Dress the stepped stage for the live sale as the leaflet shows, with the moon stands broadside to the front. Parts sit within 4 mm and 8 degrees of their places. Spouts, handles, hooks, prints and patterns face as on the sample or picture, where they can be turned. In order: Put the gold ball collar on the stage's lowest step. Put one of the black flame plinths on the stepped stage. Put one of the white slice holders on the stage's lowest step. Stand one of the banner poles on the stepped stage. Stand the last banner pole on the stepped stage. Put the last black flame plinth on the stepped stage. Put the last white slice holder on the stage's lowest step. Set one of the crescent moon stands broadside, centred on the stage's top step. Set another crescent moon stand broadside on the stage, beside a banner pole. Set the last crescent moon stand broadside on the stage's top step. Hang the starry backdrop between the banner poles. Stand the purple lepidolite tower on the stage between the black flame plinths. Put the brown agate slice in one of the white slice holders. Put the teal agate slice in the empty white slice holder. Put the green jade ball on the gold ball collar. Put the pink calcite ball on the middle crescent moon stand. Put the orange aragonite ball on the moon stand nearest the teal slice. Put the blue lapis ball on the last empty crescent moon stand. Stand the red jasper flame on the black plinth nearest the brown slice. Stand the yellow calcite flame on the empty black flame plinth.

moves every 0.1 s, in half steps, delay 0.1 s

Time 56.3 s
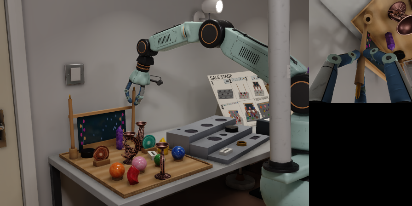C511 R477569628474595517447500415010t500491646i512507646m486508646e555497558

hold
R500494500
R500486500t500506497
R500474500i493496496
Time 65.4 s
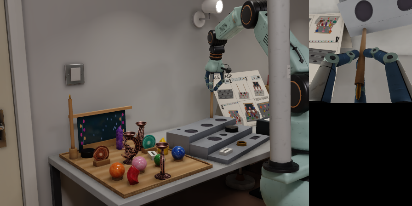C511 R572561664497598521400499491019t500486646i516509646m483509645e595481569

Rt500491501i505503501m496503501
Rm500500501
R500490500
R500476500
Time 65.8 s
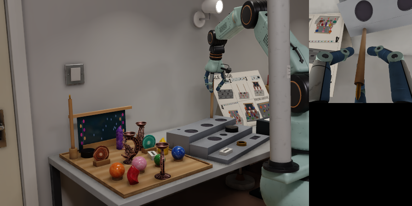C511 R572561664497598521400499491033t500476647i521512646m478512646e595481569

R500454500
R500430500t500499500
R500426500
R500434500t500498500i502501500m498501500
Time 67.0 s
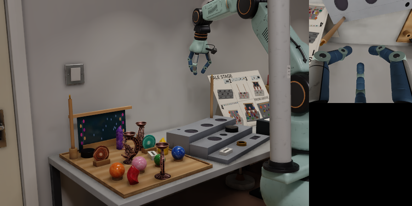C511 R545537648492598520402495482040t500472647i524514647m476514647e587472557

R401508461498490506500
R397514463500488506500
R397518467500488506500
R400518469498490506500
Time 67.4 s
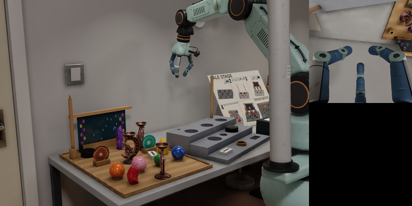C511 R525540641487597520403492475040t500472647i524514647m476514647e581474556

R400520469498490504500
R400522469500490504500
R403522467500490506500
R413518466498490506500
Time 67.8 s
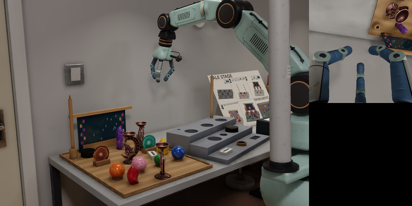C511 R500545633482597518406489467040t500472647i524514647m476514647e568482556

R434512470498492504500
R457508481
R477504492
R494502498
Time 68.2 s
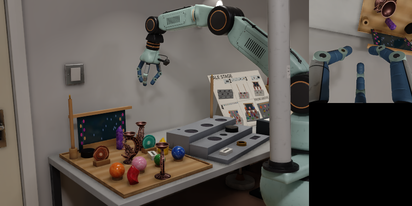C511 R490547628480597516408487464040t500472647i524514647m476514647e563486556

hold
hold
R500500500
B500502500
B500505501
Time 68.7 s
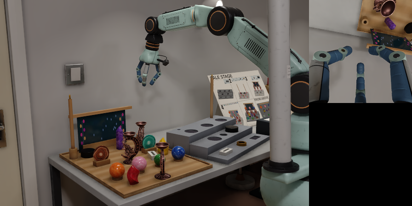C511 R490547628480597516408487464040t500472647i524514647m476514647e562487556

B501510502
B501516503
B501521503
B501525504
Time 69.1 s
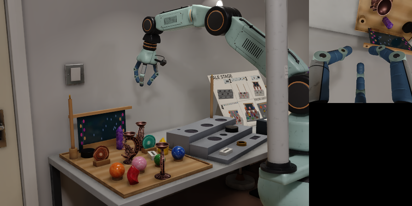C511 R486547626480597516408487464040t500472647i524514647m476514647e559487553

B501528504
B501531505
B501533505
B501535506
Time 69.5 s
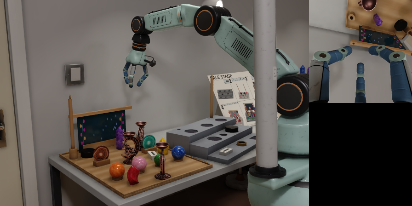C511 R474547618480597516408487462040t500472647i524514647m476514647e548487546

B501537506
B502537506
B502536506
B501535506
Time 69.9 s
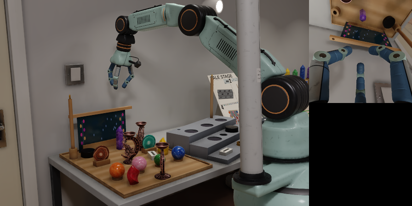C511 R456547605479597516409487461040t500472647i524514647m476514647e530487534

B501534505
B501532505
B501528505
B501524504
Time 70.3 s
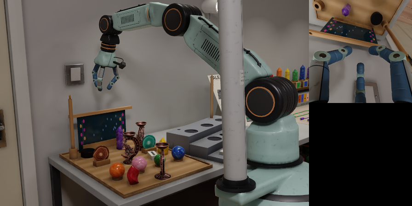C511 R442547594479597515410487459040t500472647i524514647m476514647e518487525

B501521503
B501516503
B501512502
B500506501
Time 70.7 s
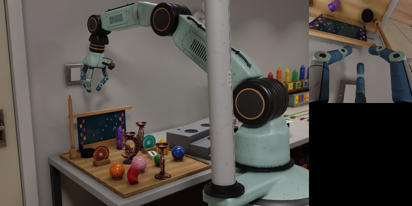C511 R434547588479597515410487458040t500472647i524514647m476514647e511487521

hold
hold
hold
hold
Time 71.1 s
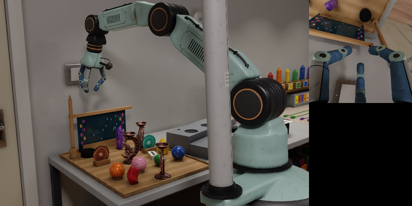C511 R434547588479597515410487458040t500472647i524514647m476514647e511487520

hold
hold
hold
R492500495
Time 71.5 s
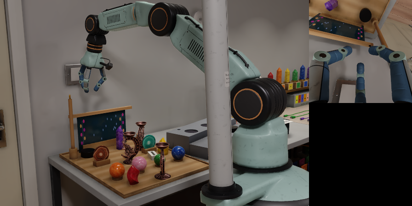C511 R434547588479597515410487458040t500472647i524514647m476514647e511487520

R481498485
R464498474
R449498465
R443498460
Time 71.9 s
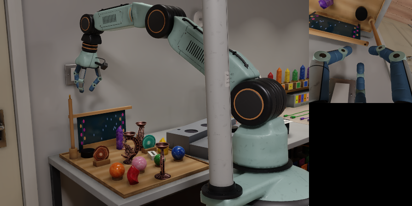C511 R428546584479597515410487458040t500472647i524514647m476514647e509488519

R443500462
R458502471
R477506484
R491504493
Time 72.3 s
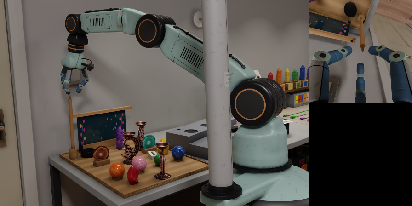C511 R417546577479597515410487458040t500472647i524514647m476514647e501495517

R498500498
hold
hold
R500508500500498500500
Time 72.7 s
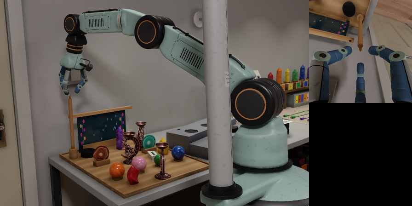C511 R417547576479597515410487458040t500472647i524514647m476514647e500496517

R502518500
R502532500
R502546500
R500556500
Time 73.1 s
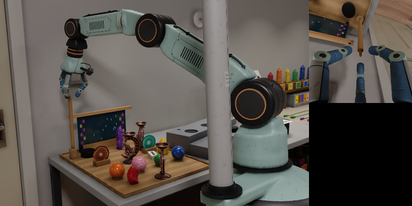C511 R417552576479597515411487457040t500472647i524514647m476514647e501495517

R500558500
R500556500
R502552500
R502538500
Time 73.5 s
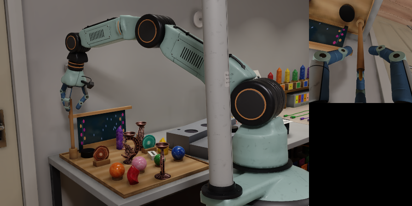C511 R417566576479597515411487457040t500472647i524514647m476514647e501496517

R500522500
R500510500
hold
R500498500
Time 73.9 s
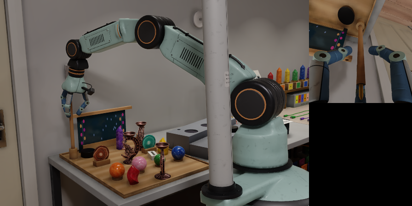C511 R417569576479597515411487457040t500472647i524514647m476514647e501496517

Rt500506500i496498500m504498500
hold
Ri496498500m504498500
Rt500506500i496498500m504497500
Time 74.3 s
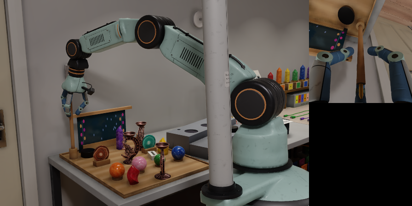C511 R417569576479597515411487457032t500477647i521512647m479512647e501496517

Rt500505500i496498500m504497500
Rt500505500i496497500m504497500
Rt500506500i496497500m505498500
Rt500505500i496497500m505498500
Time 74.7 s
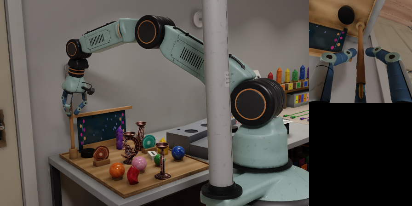C511 R417569576479597515411487457022t500483647i517510647m483509647e501496517

Rt500506500i495498500m505498500
Rt500506500i495498500m505497500
Rt500506500i495498500m505497500
Rt500502499i498499499m502498499
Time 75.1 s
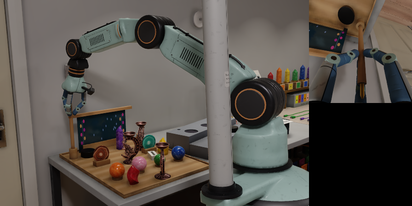C511 R417569576479597515411487457012t500488647i513508647m487508648e501496517

Rt500504497i494496496m507495496
Rt500507495i490494494m511493493
Rt500510494i489493493m512492492
Rt500509495m511493493
hold
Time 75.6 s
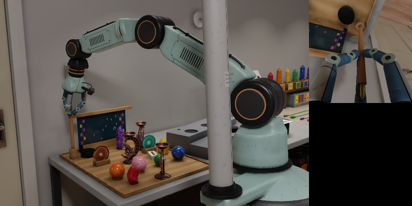C511 R417569576479597515411487457009t500489646i512507646m488507647e501496517

R500494500
R500486500t500506498i493496497m508495496
R500474500
R500464500t500506497
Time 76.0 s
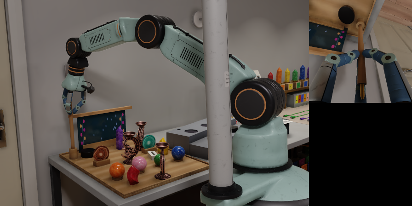C511 R417567576479597515410487457010t500489647i512507646m488507647e501496517

R500460500
R498462500
R498472500
R500482500
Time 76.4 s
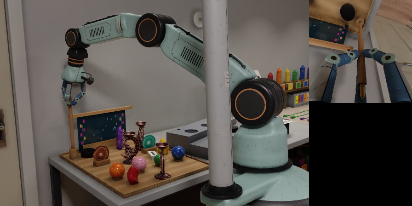C511 R417558576479597515411487457010t500489646i512507647m488507647e501495517

R500492500
hold
R500500500
hold
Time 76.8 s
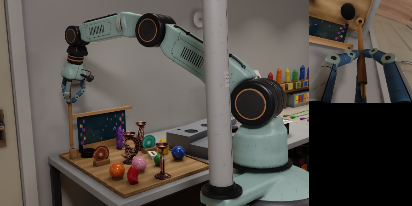C511 R417557576479597515410487457010t500489646i512507647m488507647e501495517

R502498500
R510494503
R523488508
R543480515
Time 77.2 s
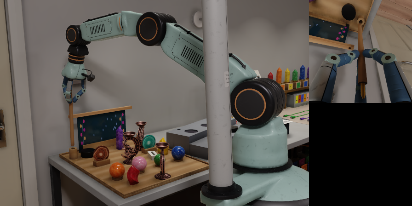C511 R419556577479597515411487457010t500489646i512507647m488507647e502494517

R566472520
R582464524
R588462528
R588462528500506500500
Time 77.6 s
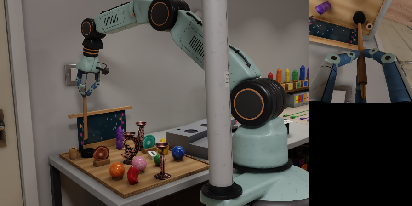C511 R433549581479597515411487457010t500489646i512507647m488507647e511483516

R588462528500512498500
R590462528498516498500i491496495
R590462528498520498500t500507497m509495495
R590464528498522498500i490495495m509494495
